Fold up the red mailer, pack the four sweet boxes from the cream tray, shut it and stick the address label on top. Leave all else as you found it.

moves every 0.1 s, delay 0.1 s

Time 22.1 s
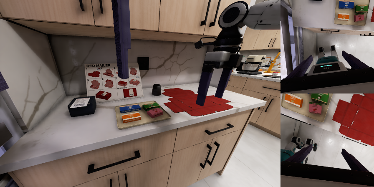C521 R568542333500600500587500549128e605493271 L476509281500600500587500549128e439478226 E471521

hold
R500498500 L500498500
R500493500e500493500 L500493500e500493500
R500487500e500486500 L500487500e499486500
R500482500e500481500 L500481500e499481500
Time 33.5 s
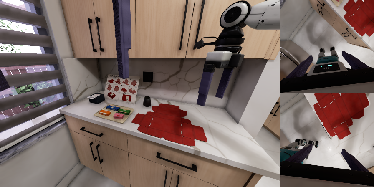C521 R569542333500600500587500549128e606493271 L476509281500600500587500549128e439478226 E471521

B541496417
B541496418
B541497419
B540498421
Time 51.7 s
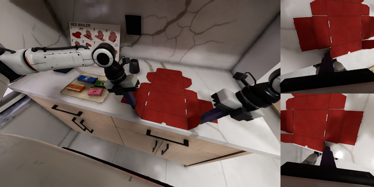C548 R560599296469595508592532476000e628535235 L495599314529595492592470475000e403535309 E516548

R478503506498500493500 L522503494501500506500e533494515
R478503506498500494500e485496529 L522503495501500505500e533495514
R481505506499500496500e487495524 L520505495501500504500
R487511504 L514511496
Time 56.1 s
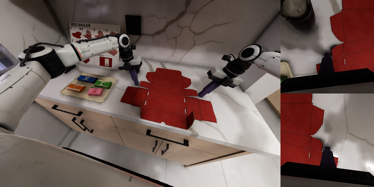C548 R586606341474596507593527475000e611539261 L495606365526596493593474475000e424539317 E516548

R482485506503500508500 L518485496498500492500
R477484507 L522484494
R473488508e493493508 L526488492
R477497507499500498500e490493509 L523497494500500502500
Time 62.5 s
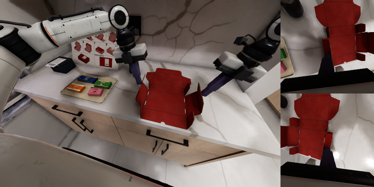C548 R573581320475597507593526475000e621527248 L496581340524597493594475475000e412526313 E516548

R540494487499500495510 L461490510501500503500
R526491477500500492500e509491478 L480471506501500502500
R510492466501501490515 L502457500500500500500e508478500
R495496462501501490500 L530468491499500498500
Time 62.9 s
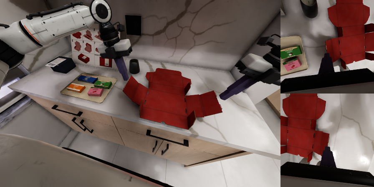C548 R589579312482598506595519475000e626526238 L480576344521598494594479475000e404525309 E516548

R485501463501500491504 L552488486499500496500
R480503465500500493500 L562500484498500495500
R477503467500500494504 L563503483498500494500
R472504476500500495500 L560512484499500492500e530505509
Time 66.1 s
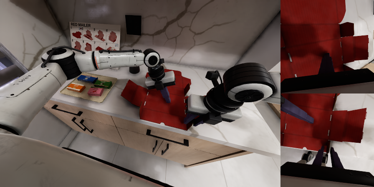C548 R553598294504599516597500475021e619527252 L539605329544589489586454477000e436542319 E516548

R501501501500500500494
R501501501
R500501500500500500494
hold
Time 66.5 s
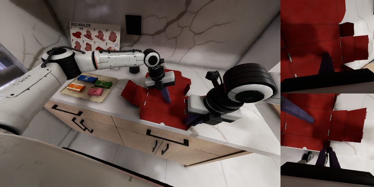C548 R553598294504599516597500475008e619527252 L539605329544589489586454477000e436542319 E516548

R501500501500500500497
hold
R501500501499500500497
hold
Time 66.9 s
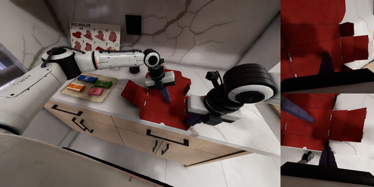C548 R553598294504599516597500474002e619527252 L539605329544589489586454477000e436542319 E516548

R501501501500500500500
R501499503496500501504
R502496505487500503500
R503494508480500505500
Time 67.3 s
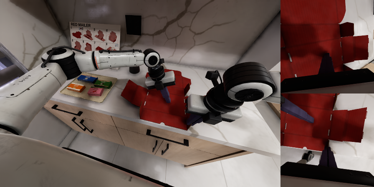C548 R553597295502600510597500474002e617527254 L539605329544589489586454477000e436542319 E516548

R504493511476500506500
R505493514475500507500e479503525
R505494517477500506500e475504527
R505497520482501505500e475505524
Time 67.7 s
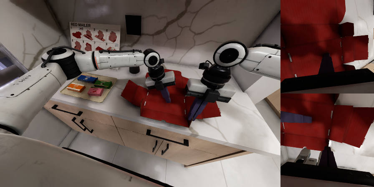C548 R554595299492595471597500475002e608530264 L539606329545589489586454477000e436542319 E516548

R505499524488501503500
R506503527495501502500
R505508527500502500504
R505512526
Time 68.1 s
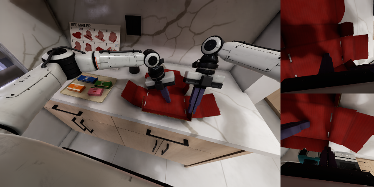C548 R557594307488587452597500476002e598533273 L539606330545589490586454477000e436542319 E516548

R505516525
R504518522
R503518518503501499500
R502516513
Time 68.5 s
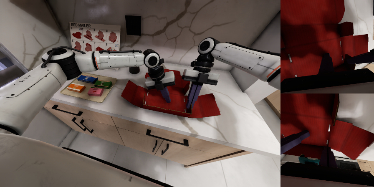C548 R559598314487587452597500475002e592536277 L539606330545589490586454477000e436542319 E516548

hold
R499505504
R499500500
R499498499502501500526
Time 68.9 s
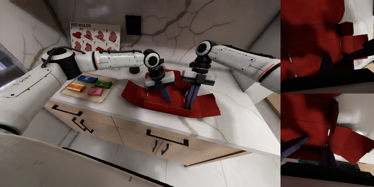C548 R559600316488588453597500475002e592536276 L539606330545589490586454477000e436542319 E516548

R499498499501501500500
hold
hold
hold
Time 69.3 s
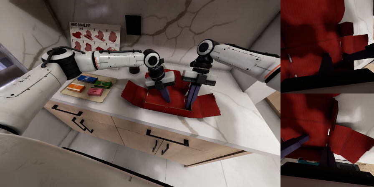C548 R559599315488589455597500475021e593535276 L539606330545589490586454477000e436542319 E516548

hold
R504501513506500499500
R509501535518500495500
R513501550526500493500e506486497
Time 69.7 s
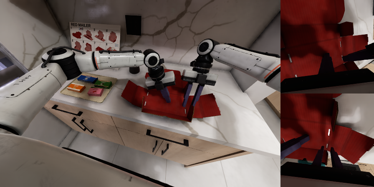C548 R559600317488590458597500474028e594535275 L539606330545589490586454477000e436542319 E516548

R515501555528500493500e509486493
R516501556528500493500e509489493
R515501555528501492500
R512501543523500494500
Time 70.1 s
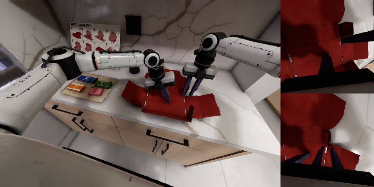C548 R566600343500600502597500474028e597529273 L539606330545589490586454477000e436542319 E516548

R505500521
hold
R500501502501500500500
hold
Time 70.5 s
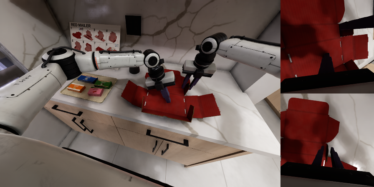C548 R568600351504599516597500475028e598529272 L539606330545589490586454477000e436542319 E516548

hold
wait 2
R500502500
hold
hold
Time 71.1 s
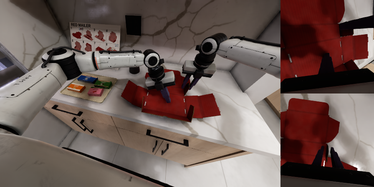C548 R568600351504598517597501475028e598529272 L539606330545589489586454477000e436542319 E516548

hold
R500501503500499500494
R500501505500498500500
R500501504
hold
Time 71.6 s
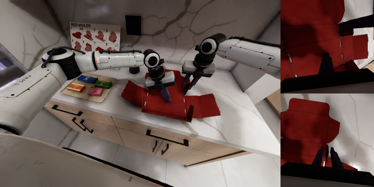C548 R568600352504598517597500476026e597530273 L539606330545589489586454477000e436542319 E516548

R500500501500500500494
hold
R501501501500500500494
R501501501
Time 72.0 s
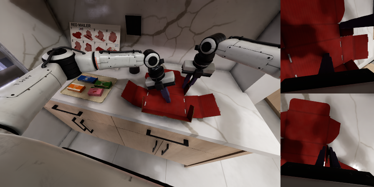C548 R568600352504598517597500476016e597530273 L539606330545589489586454477000e436542319 E516548

R501501500500500500497
hold
R500501501500500500497
hold
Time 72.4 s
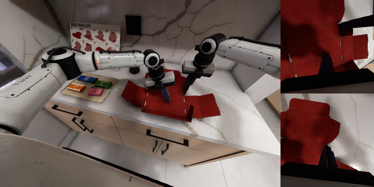C548 R568600352504598517597500476004e598530273 L539606330545589489586454477000e436542319 E516548

hold
R501500501501500500500
R500497499507500498500
R500494496513500497504
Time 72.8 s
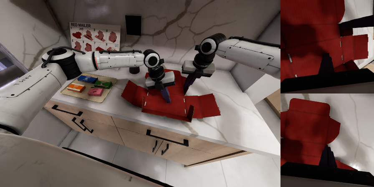C548 R568600352505598521597500476002e600529271 L539606330545589489586454477000e436542318 E516548

R499492492516500497500
R498491488515500497500
R496491485512499497500
R493492482508498498500e513493486
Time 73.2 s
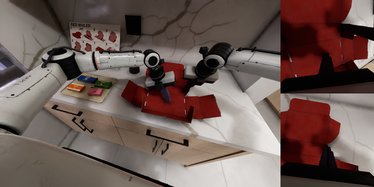C548 R568597348511590543597500475002e608527264 L539606329545589488586454477000e436542318 E516548

R490494479503498500500e509492489
R489497477498498501504
R489503476494497502500
R490508475491497503500
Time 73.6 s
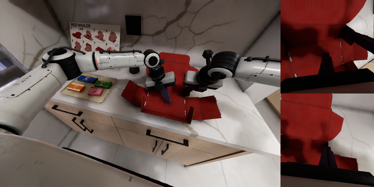C548 R566595340513587549597500474003e613525258 L539606328545589488586454477000e436542319 E516548

R490514476490497503500
R491517478489498503500
R492519482489498503500
R493519485490498502500 L497508503
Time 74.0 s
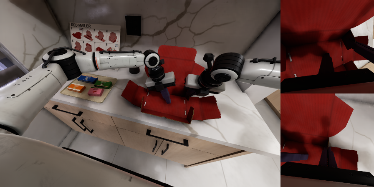C548 R564598332510591540597501475003e614526258 L539606329545589488586454477000e436542319 E516548

R494517489493498502500 L497497502500498502500
R495515493494498501500 L494484499500497502500
R496512495 L483469492502498506500
L471461485503500511500
